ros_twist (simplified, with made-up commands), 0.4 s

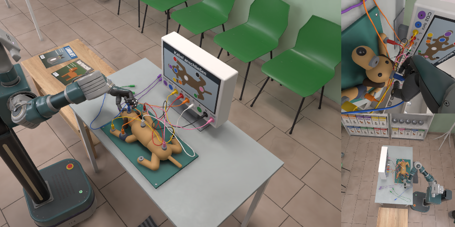R 493 -234 130, -11 -88 -45, 99 -9 -7, 13, tips 17 27 106, 17 67 108, 6 44 73, -10 40 63, -22 39 59. Base. Camera 146 -1198 1209, 35 58 -74, 86 -51 0

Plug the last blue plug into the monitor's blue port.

twist: {linear: {x: 0.013, y: 0.102, z: 0.040}, angular: {x: 0.17, y: -0.02, z: -0.07}}
gripper: {position: 0.013}
thumb: {thumb_x: 0.000, thumb_y: 0.000, thumb_z: 0.000}
index: {index_x: 0.000, index_y: 0.000, index_z: 0.000}
middle: {middle_x: 0.000, middle_y: 0.000, middle_z: 0.000}
ring: {ring_x: 0.000, ring_y: 0.000, ring_z: 0.007}
little: {little_x: 0.000, little_y: 0.000, little_z: 0.000}
cmd_vel: {linear: {x: 0.000, y: 0.000}, angular: {z: 0.000}}
